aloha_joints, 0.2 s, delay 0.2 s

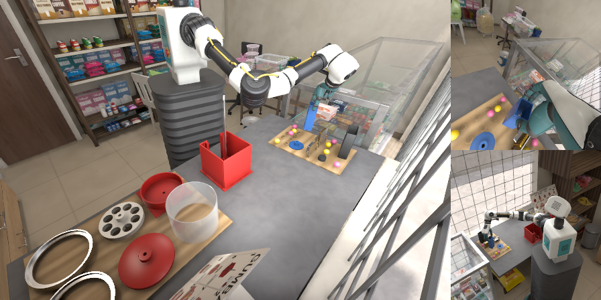R joints 17 63 92 95 -86 -37, 421 -445 182, -14 12 -98, 70 72 -1, 39, tips 15 19 124, 23 73 125, 6 73 125, -10 41 57, -22 42 51. Torso joints 432. Base. Camera -279 -1043 584, 32 73 -61, 91 -42 -3
[0.291, 1.100, 1.597, 1.651, -1.502, -0.646, 0.41, 0.015, 0.019, 0.124, 0.023, 0.073, 0.125, 0.006, 0.073, 0.125, -0.010, 0.041, 0.057, -0.022, 0.042, 0.051, 0.432, 0.000, 0.000, 0.000]

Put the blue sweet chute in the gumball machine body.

[0.330, 1.116, 1.663, 1.516, -1.397, -0.298, 0.25, 0.016, 0.036, 0.121, 0.023, 0.064, 0.123, 0.006, 0.065, 0.123, -0.011, 0.042, 0.056, -0.022, 0.042, 0.051, 0.432, 0.000, 0.000, 0.000]
